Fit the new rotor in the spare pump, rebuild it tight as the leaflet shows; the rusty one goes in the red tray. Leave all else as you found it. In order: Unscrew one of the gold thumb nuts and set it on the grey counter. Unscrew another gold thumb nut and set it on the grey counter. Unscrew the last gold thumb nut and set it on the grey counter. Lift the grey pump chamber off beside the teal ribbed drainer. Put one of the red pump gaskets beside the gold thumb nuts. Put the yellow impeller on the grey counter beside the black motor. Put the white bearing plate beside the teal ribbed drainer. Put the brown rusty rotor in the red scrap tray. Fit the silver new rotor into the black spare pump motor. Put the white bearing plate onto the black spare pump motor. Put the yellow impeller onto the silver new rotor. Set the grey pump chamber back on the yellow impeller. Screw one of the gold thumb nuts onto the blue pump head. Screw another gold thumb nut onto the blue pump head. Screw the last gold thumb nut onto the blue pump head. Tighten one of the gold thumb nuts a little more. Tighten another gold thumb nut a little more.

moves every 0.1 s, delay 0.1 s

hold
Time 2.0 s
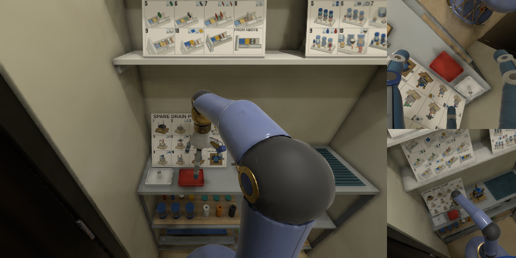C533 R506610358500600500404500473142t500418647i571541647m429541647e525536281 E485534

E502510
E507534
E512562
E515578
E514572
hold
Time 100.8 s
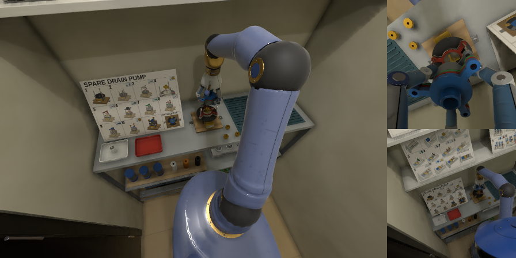C554 R518626386500600500429500570052t500466646i529517646m470517646e536540312 E489555

R550495521
R556498524
R558500525
R556507524
R555515523
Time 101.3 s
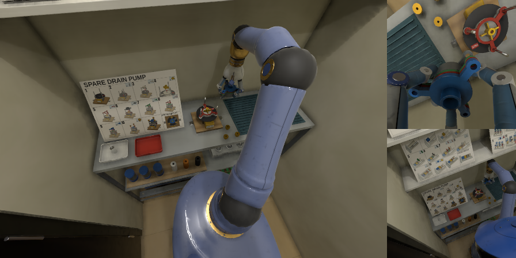C554 R544624398499600499429500570052t500466646i529517646m469517646e545545318 E489555

R549527521
R542539518i482489493
R530549513
R520556508
R511553504501500499500
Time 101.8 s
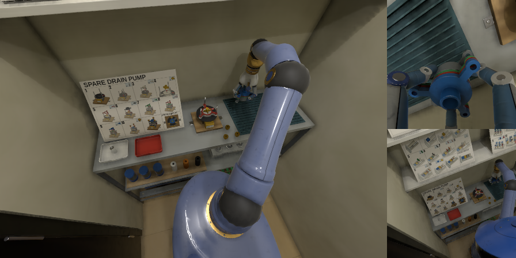C554 R566642408499600499429500570052t500466646i529516646m470517646e556559330 E489555

R504544502
R500532500
R500523500
R500514500
hold
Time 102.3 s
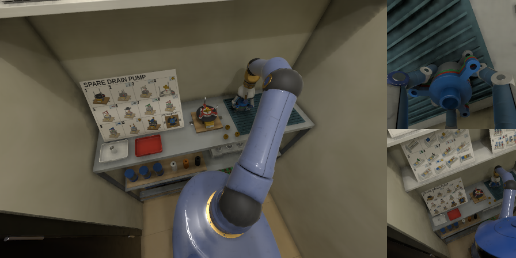C554 R568661409499600500429500571052t500466646i529516646m470517646e559567335 E489555

R499501499
hold
R500500500
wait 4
Rt500509498i490493497m511493497
Rt500501500i499499500m501499500
Rt500499500i501500500m499500500
Rt500499500i501501500m499501500
Rt500498500i501501500m499501500
Rt500498500i502501500m498501500
Rt500494500i506503500m495503500
Ri506504500m494504500
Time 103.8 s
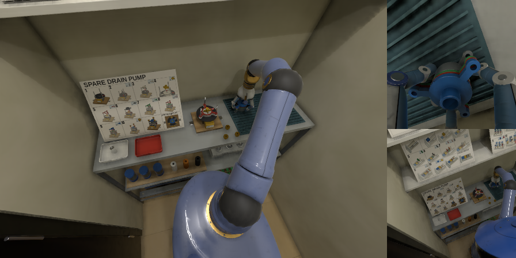C554 R568661409500600500429500571057t500463646i531518646m467518646e559567335 E489555

Ri506504500m494504500
Ri504503500m496503500
R500494500i503502500m499501500
R499483500m502499500
R499472500i500499500
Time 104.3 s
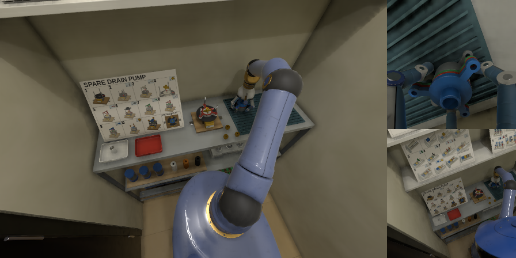C554 R568661409500600500429500571071t500458646i537522646m461522646e559567335 E489555

R499466500i499499500
R498461499500502500500i498499500
R496455498500507500500
R487453494499511500500
R474454489499514500500
